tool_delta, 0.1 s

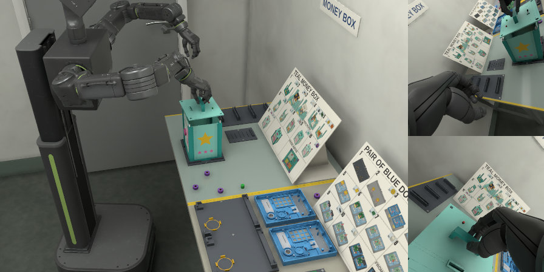R -26 857 1451, 1 100 0, 98 -1 21, 7, tips 12 28 105, 20 47 106, 5 49 105, -8 36 47, -18 35 43. L -74 832 1804, 0 100 0, -85 0 52, 15, tips 13 -25 104, 20 -53 105, 5 -53 105, -8 -34 55, -18 -33 50. Base. Camera 1092, -1 58 82, 100 2 0

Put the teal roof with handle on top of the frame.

R497500505500500500493t502514496i498492497m500494497r500499501l500500500 L499500500t500500500i500501500m500500500r500500499l501500500 B500500500
